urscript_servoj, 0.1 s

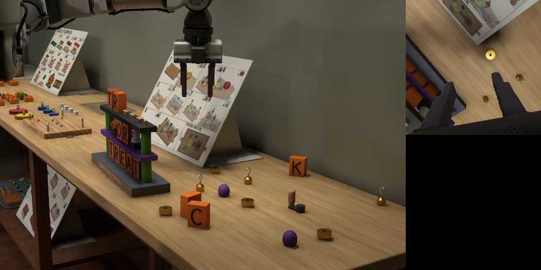R joints -63 101 85 103 85 94 79, 739 114 204, 5 10 -99, 88 -48 -1, 50. Torso joints 653. Base. Camera 16 -1101 434, 51 83 -23, 86 -52 0
servoj([-1.0971, 1.7555, 1.4821, 1.7893, 1.4760, 1.6448, 1.3778])
rq_move(139)
set_torso([0.653])
set_base([0.000, 0.000, 0.0000])

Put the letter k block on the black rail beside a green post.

servoj([-0.9446, 1.7356, 1.5411, 1.6776, 1.5553, 1.5968, 1.4820])
set_base([0.000, 0.000, -0.0003])
